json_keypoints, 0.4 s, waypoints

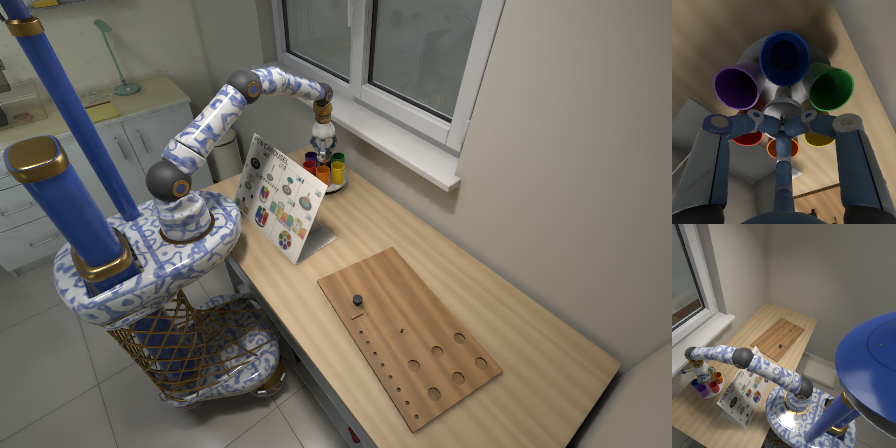R 656 100 885, 0 0 -100, 32 -95 0, 8, tips 0 -13 132, 9 4 129, -11 6 133. Base. Camera -62 -865 1675, 45 55 -70, 78 -63 0
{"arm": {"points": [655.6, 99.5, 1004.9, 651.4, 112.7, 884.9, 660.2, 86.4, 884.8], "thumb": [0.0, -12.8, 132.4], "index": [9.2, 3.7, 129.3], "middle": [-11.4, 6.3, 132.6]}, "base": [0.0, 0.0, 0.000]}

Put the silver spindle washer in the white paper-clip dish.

{"arm": {"points": [655.0, 100.1, 995.8, 651.5, 111.4, 875.7, 659.5, 88.1, 875.8], "thumb": [0.0, -10.8, 130.4], "index": [8.8, 4.8, 130.3], "middle": [-9.4, 4.3, 131.6]}, "base": [0.0, 0.5, 0.000]}
